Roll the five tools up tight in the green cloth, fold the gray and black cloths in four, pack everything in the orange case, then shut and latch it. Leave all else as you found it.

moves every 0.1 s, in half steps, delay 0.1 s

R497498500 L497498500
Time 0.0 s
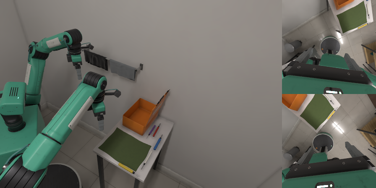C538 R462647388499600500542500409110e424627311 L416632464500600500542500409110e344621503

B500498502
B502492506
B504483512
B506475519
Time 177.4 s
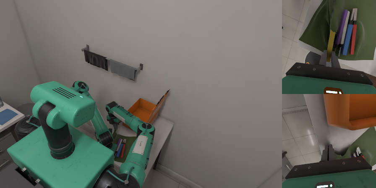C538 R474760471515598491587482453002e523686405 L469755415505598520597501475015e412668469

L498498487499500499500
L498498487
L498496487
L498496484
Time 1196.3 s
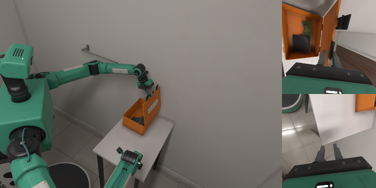C538 R515726378520591537543458580030e464664274 L533685494548586484575451457022e422660532

L486500506497500497500
L486500506
L487502507499500499500
L490502504
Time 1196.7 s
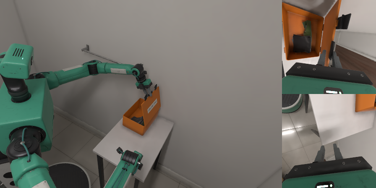C538 R515726378520591537543458580030e464664274 L531685495550585484574449457022e419661535

L489502506500500497500
L489502506
L486502506499500499500
L487500505499500499500
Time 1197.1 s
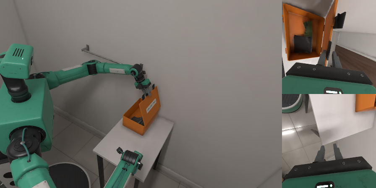C538 R515726378520591537543458580030e464664274 L530686496551585484574448457022e417662537

L489500506499500499500
L489502506499500499500e493514504
L487502505499500499500
L487502505497500497500
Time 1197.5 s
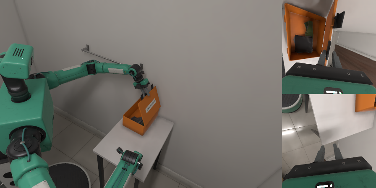C538 R515726378520591537543458580030e464664274 L527687497552584483573446458022e415664539

L489502506498500496500
L489504506
L489502506499500499500
L490502504497500497500
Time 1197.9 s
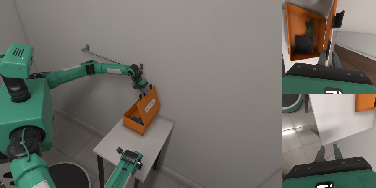C538 R515726378520591537543458580030e464664274 L525688498553583482572445458022e412666541

L490502504498500496500
L489504506
L489504506499500499500
L489504503497500497500
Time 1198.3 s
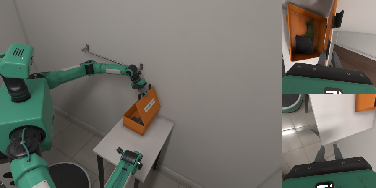C538 R515726378520591537543458580030e464664274 L524689499555581481571443459022e410667543

L489504503498500496500
L489504506498500496500
L489502506
L490502504499500499500
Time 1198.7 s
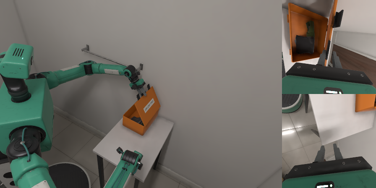C538 R515726378520591537543458580030e464664274 L522690500557580480570440460022e407669545

L490502504497500497500
L490504504
L489504506500500497500
L489502503498500496500
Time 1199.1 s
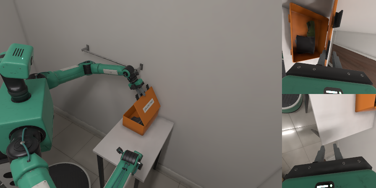C538 R515726378520591537543458580030e464664274 L520691501558579479569439461022e404670546

L489502503
L490502504497500497500
L490504504498500496500
L490504504
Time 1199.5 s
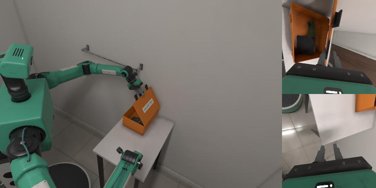C538 R515726378520591537543458580030e464664274 L518692502560577478567437461022e402671548

L490504504499500499500
L490504504497500497500
L490504504498500496500
L490506504498500496500
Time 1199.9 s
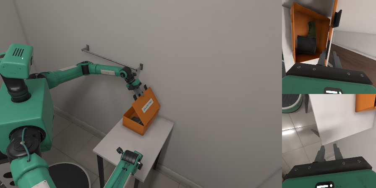C538 R515726378520591537543458580030e464664274 L517693503561576478566435462022e399673549

L490506504
L490504504498502496500
L492504503
L490504504497500497500
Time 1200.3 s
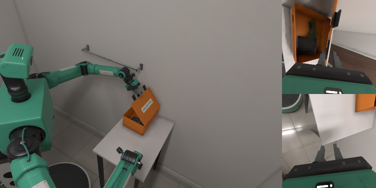C538 R515726378520591537543458580030e464664274 L515695504563574476564433462022e396674551

L490504504
L490506504498500496500
L490504502498500496500
L492504503
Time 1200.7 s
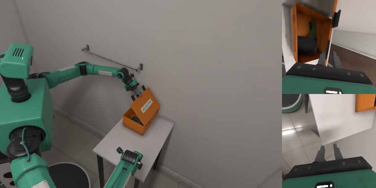C538 R515726378520591537543458580030e464664274 L514697505565572475562431463022e393676552

L490504504498500496500
L490504504
L490504504497500497500
L492504503497500497500
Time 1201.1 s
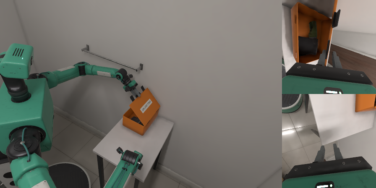C538 R515726378520591537543458580030e464664274 L512698506567570475561429464022e390677553

L492506503
L492506503498500496500
L492506503
L492506503498500496500
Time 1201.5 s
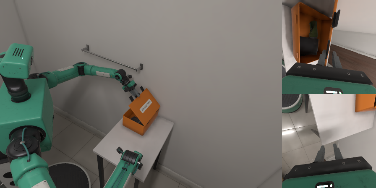C538 R515726378520591537543458580030e464664274 L511699506568568474559427465022e388679554

L492504503
L492506503497500497500
L492506503
L492508503500500497500
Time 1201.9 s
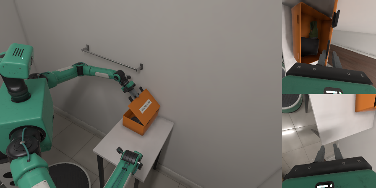C538 R515726378520591537543458580030e464664274 L509701507570566473558426466022e385680554

L493506502498500496500
L492506503
L492506503497500497500
L492506503498500496500
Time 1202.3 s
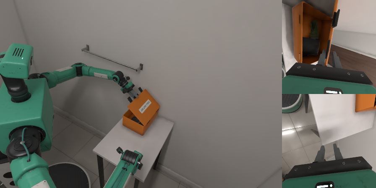C538 R515726378520591537543458580030e464664274 L508703508571565472556424467022e383681555

L492506503498500496500
L493504502
L492504503498500496500
L492506503
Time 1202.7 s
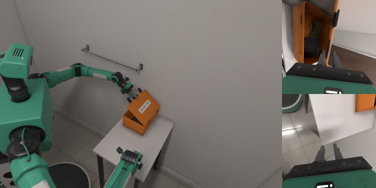C538 R515726378520591537543458580030e464664274 L507705509573562471554422468022e380682556

L492506503497500497500
L492506503
L492506503500500497500
L493506502498500496500
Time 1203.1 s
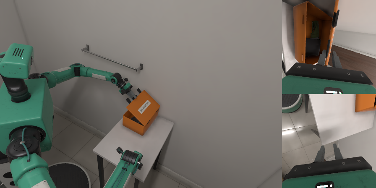C538 R515726378520591537543458580030e464664274 L505707509574561471553421469022e377684556

L493506502498500496500
L493508502498500496500
L494506503
L494508503497500497500
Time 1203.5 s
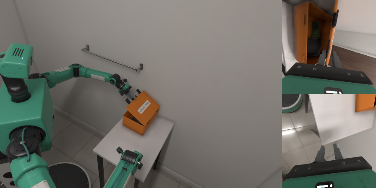C538 R515726378520591537543458580030e464664274 L504709510576558470550419470022e375685556

L494508503
L493508502498500496500
L493506502
L493506502498500496500
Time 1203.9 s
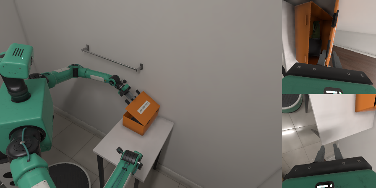C538 R515726378520591537543458580030e464664274 L503711511577556469548417471022e373686557

L493506502
L493508502497500497500
L493506502498500496500
L494508503
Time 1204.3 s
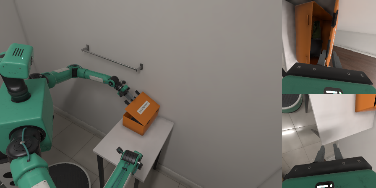C538 R515726378520591537543458580030e464664274 L502713511578554468546416472022e371687557

L494506503497500497500
L493508502497500497500
L493508502498500496500
L494506500
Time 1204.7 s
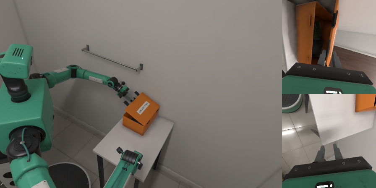C538 R515726378520591537543458580030e464664274 L501715512579552468545415473022e369688557

L494506500500500497500
L494508500498500496500
L496508502497500497500
L496508502497500497500
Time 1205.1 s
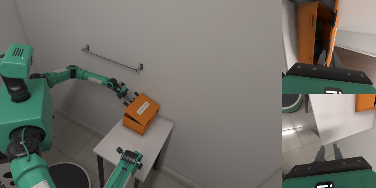C538 R515726378520591537543458580030e464664274 L501717512581549467542413474022e367689557

L496508502
L494508500500500497500
L494506500498500496500
L496508502
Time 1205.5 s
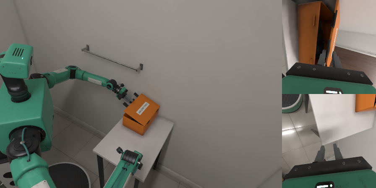C538 R515726378520591537543458580030e464664274 L500719512581547467541412475022e366690557

L494508503500500497500
L493508502498500496500
L494508500
L496506502497500497500
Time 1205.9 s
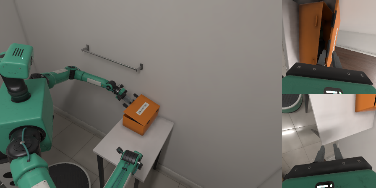C538 R515726378520591537543458580030e464664274 L499721513583545466539411476022e365691557

L496504502
L497502500
hold
hold
